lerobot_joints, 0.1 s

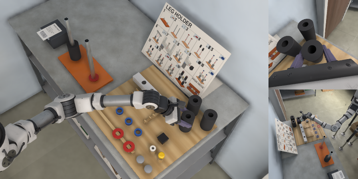R joints -23 60 68 83 129 57 -6, 916 -271 867, 54 -52 -66, -69 -72 0, 57. Torso joints 627. Camera 324 -583 2039, 37 41 -83, 74 -67 0
{"j1.pos": -22.9, "j2.pos": 59.8, "j3.pos": 67.6, "j4.pos": 83.3, "j5.pos": 128.8, "j6.pos": 57.4, "j7.pos": -6.4, "grip.pos": 52, "t1.pos": 627.1}

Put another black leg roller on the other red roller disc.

{"j1.pos": -23.6, "j2.pos": 62.1, "j3.pos": 65.9, "j4.pos": 85.6, "j5.pos": 127.1, "j6.pos": 60.8, "j7.pos": -7.2, "grip.pos": 44, "t1.pos": 626.9}
